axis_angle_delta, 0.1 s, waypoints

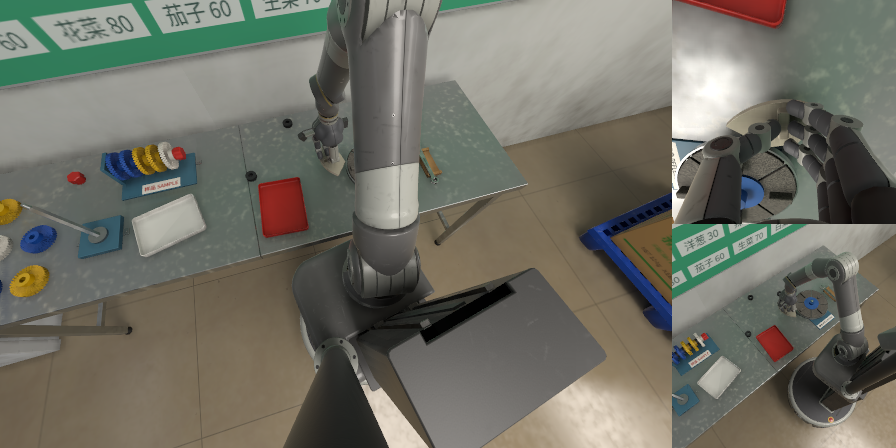R 540 -108 82, 4 0 -100, 100 -7 4, 8, tips 0 -16 175, 30 12 178, 0 15 178, -30 11 177. Base. Camera -6 130 807, 36 -17 -92, -44 -90 0

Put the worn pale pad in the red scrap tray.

position: -2.8 8.0 1.0; rotation: 0.00 0.10 -1.00 0.5; gripper: 0.0; thumb: 0.0 2.6 -1.4; index: 0.0 -1.7 -0.8; middle: 0.0 -1.8 -0.8; ring: 0.0 -1.2 -0.6
base: 0.0 0.0 0.0
